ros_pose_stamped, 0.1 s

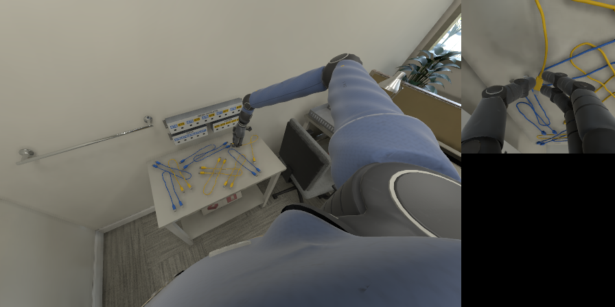R 804 -419 66, 9 23 -97, -96 29 -3, 8, tips 0 -15 176, 15 16 177, -15 15 178. Base. Head -27 51. Camera 126 -43 910, 56 -28 -78, -45 -89 0
pose: {position: {x: 0.8035, y: -0.4193, z: 0.0657}, orientation: {x: -0.595, y: 0.794, z: 0.063, w: 0.107}}
gripper: {position: 0.0083}
thumb: {thumb_x: 0.0000, thumb_y: -0.0155, thumb_z: 0.1762}
index: {index_x: 0.0152, index_y: 0.0160, index_z: 0.1772}
middle: {middle_x: -0.0152, middle_y: 0.0147, middle_z: 0.1778}
base: {forward: 0.0000, left: 0.0000, turn_left: 0.000}
head: {pan: -0.470, tilt: 0.889}

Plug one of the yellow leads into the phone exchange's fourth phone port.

pose: {position: {x: 0.8069, y: -0.4241, z: 0.0942}, orientation: {x: -0.586, y: 0.801, z: 0.062, w: 0.106}}
gripper: {position: 0.0000}
thumb: {thumb_x: 0.0000, thumb_y: -0.0041, thumb_z: 0.1715}
index: {index_x: 0.0152, index_y: 0.0084, index_z: 0.1744}
middle: {middle_x: -0.0152, middle_y: 0.0050, middle_z: 0.1740}
base: {forward: 0.0000, left: 0.0001, turn_left: 0.000}
